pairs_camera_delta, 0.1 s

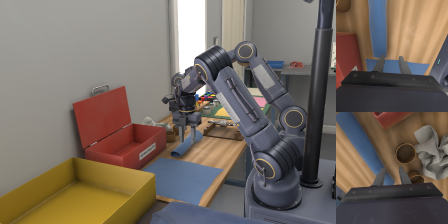R 62 70 1488, 4 96 27, -67 -18 72, 39. L 81 118 1307, 4 96 28, 89 9 -45, 38. Camera 560, -4 -96 -28

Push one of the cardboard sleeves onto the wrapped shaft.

R: position x=-2 y=-7 z=+10 rotation rx=+0.7 ry=+7.5 rz=+1.9 grip=+2 | L: position x=+0 y=+0 z=+0 rotation rx=+0.1 ry=+0.0 rz=+0.1
